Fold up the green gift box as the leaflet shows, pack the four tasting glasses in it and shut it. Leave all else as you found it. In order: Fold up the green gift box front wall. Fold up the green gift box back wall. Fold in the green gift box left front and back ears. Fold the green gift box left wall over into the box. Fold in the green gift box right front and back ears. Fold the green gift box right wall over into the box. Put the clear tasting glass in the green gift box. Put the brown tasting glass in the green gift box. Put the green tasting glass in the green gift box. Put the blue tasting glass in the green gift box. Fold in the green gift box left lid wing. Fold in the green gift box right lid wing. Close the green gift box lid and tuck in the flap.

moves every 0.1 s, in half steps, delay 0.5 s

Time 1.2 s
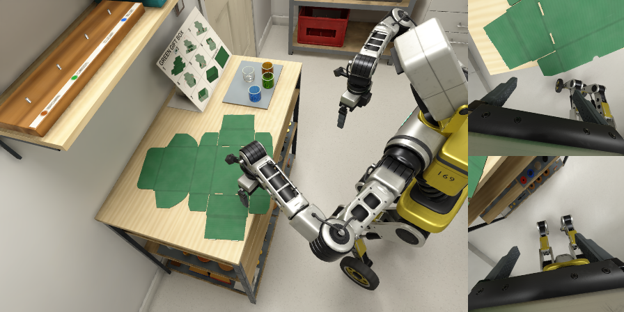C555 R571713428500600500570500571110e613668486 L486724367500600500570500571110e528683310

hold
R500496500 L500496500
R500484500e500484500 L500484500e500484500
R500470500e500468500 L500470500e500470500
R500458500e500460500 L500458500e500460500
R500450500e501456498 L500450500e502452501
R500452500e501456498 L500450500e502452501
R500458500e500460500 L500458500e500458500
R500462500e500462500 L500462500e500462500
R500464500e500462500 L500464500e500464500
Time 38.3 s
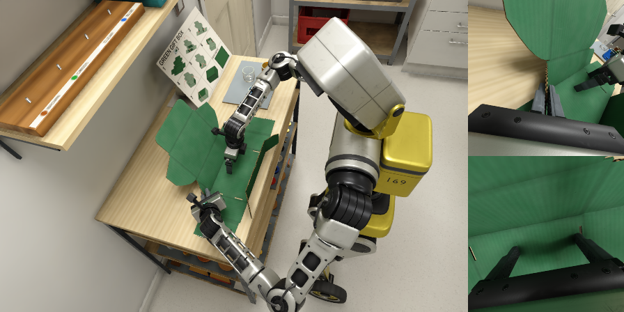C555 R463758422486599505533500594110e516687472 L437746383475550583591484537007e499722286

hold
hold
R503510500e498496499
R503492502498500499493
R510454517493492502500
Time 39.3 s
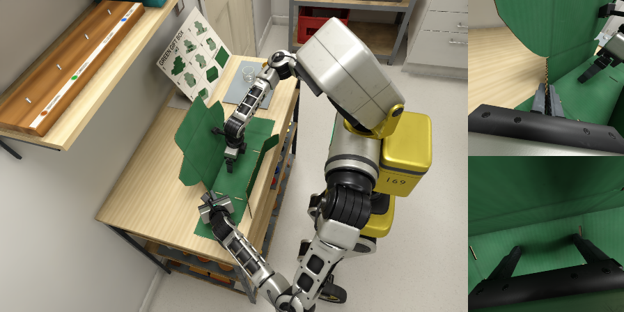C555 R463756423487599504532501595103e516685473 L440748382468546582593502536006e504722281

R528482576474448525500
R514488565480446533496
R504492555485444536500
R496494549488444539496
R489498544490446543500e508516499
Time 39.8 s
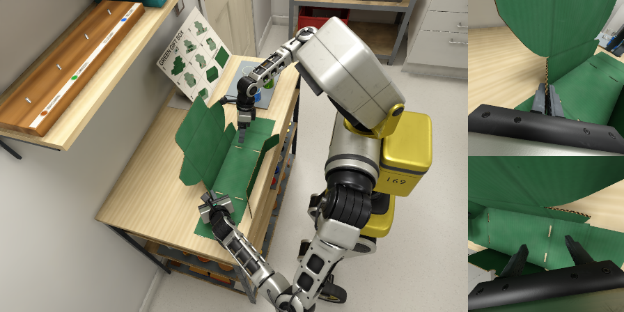C555 R472742441477594474498526596073e543681496 L440748382468547582594502535006e504722281

R484502538491448546500e494518495
R467506528490452547500
R448512513487456550500
R438512476477468550500
R438510436462482544489
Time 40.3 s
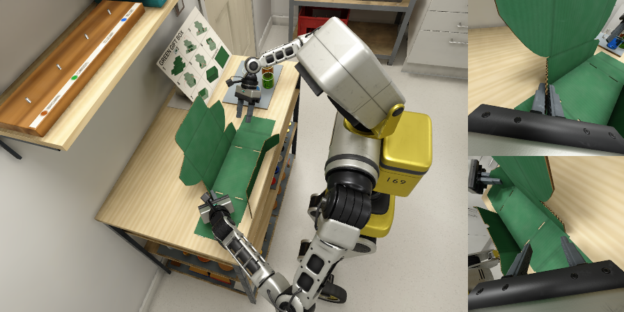C555 R475739459473578444443534575057e560685501 L440748382468547583594502535006e504722281

R446508415455492534500
R457504410455500524476e468578443
R471500428468502513500e481558456
R482500454486500505486
R490500477499500502500
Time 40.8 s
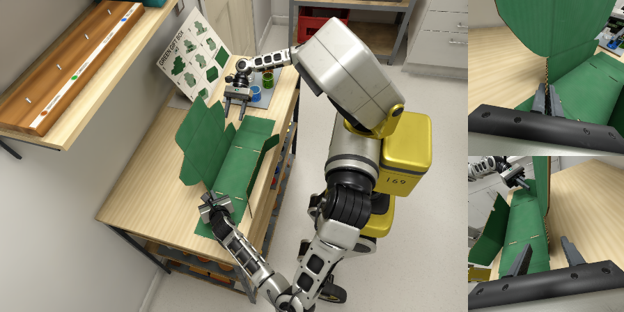C555 R463740461469550419408504538057e551695496 L440748382468547583594502535006e504722281

R498502493503500500482
hold
R499502502500502500500 L503506500497500500524
R498504499
L502502501497502500500
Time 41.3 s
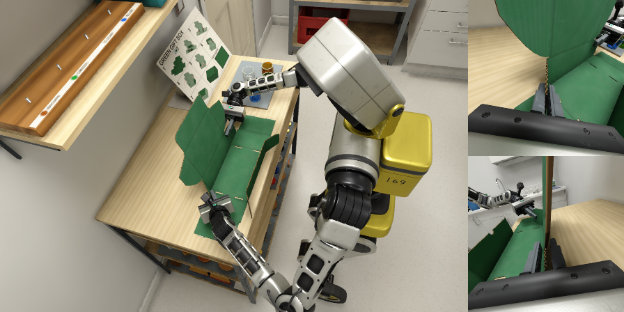C555 R454741443465520409407500536018e542711483 L440748382468547583594502535006e504722281

hold
R501504498
R505502496 L501500498
R512502494
R518500493
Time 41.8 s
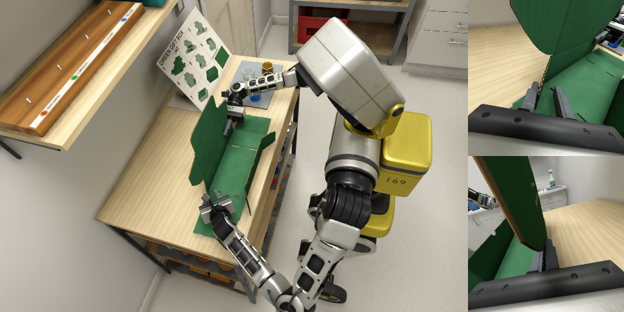C555 R454740442465521409407501536003e542710484 L441749382468547582594502535030e505723281

R518500493
R512500494
hold
hold
hold
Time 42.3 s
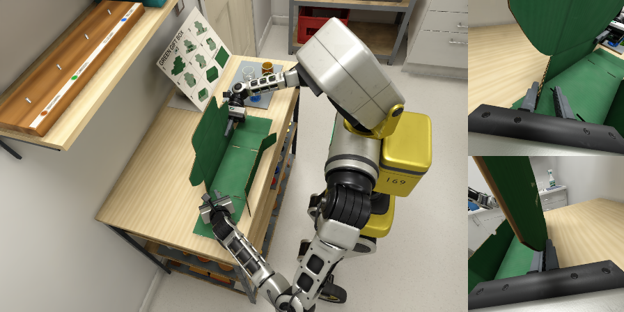C555 R456740441464521409407501537003e544711484 L441749381468548582594503535030e504722281

hold
L501498498
hold
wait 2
R497500500 L531498496498526496515e499496494
R496500502502500501500 L563492490498554493500e493488492
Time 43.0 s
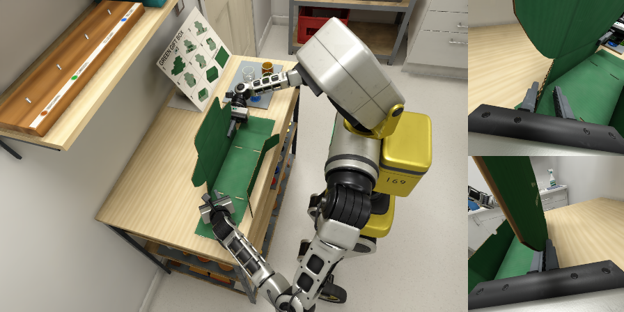C555 R458740440464521409407501537003e547711486 L441749381468548582594503535030e504722281

R493500502 L562492501494556495500e478488503
R490502503502500501500 L549500524484544498500
R488502503502500501500 L534508545480530500500
R488500503 L516508555482518501505
R492500501 L503502502489508502500
R493500500499498502500 L501494416
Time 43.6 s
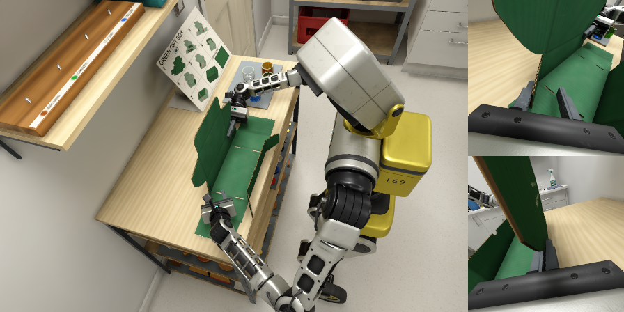C555 R458740440465521409407501536003e547711485 L448748380486550586599500516046e504721280

L511494376500496500500
L522500391501494498505
L529504412501494498500
L532506417500492500504
L549508434
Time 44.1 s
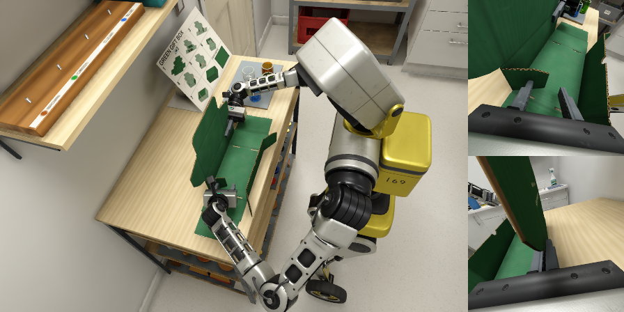C555 R455740441466521408406501535003e543711484 L455748389508561579600500490051e495720287

L578508463
L571508506500498500500
L538508549500494500507
L484506555501492498500
L432500531500492500508
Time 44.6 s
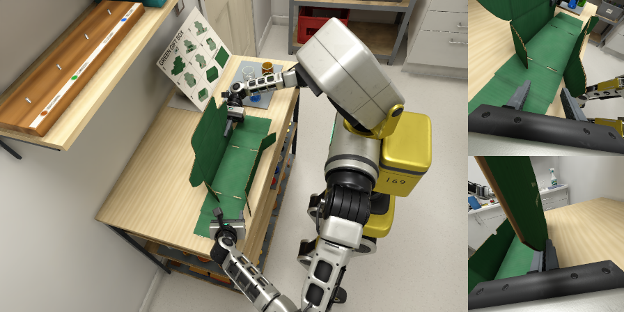C555 R455740441467521408406501534003e542711483 L461749358503562579600500496060e509705264

L412500517500492500500
L421500518500494500505
L436500529500498500500
L448500543500504500486
L469502554500520500500
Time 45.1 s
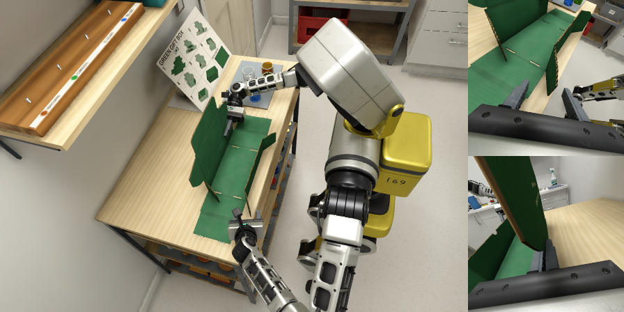C555 R455740441467521408406501534003e542711483 L474751361500561579600500499067e513702261

L494504558499542502491
L517504568500548500500
L530506577500542500530
L534508575500528500500
L530510567500512500531
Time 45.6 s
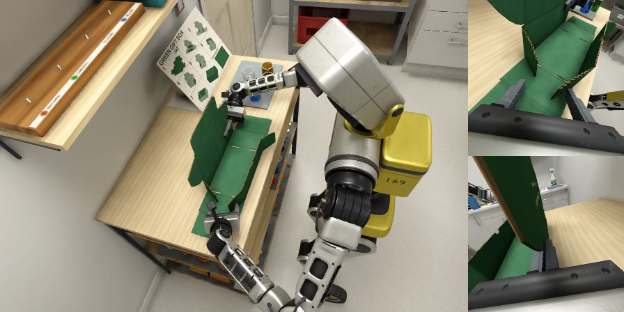C555 R454740441466521408406501535003e543711484 L452751369498561579600500502069e503714274

L526510552
L519506534
L507502518
L494502511500498500465
L485494486
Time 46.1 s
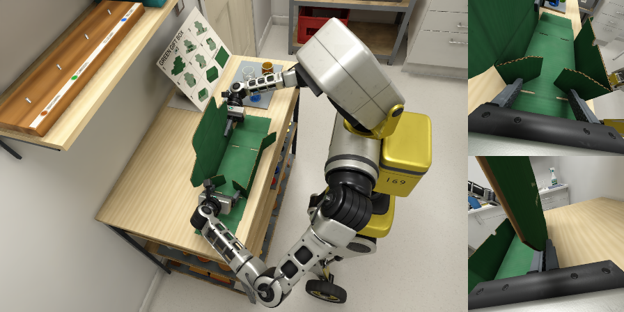C555 R455740441467522408406501534003e542710484 L456752388527562574594500466090e490721294

L479484452500500500460
L475472424500500500490e502470447
L472458411500500500493
L476464432
L490484470
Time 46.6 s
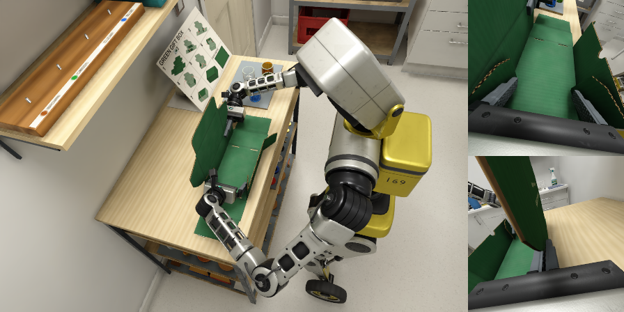C555 R455740441467521408406501534003e542711484 L459753396527562574594500466093e490723300

hold
hold
hold
hold
hold
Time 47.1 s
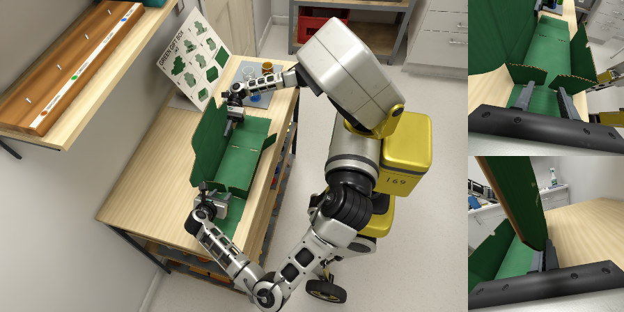C555 R455740441467521408406501534003e542710483 L453745379527562574594500466045e490716289

L542498471498480493475
L585496446495458484460
L613496450495446476469
L618498476496444472500
L594498521497456470500
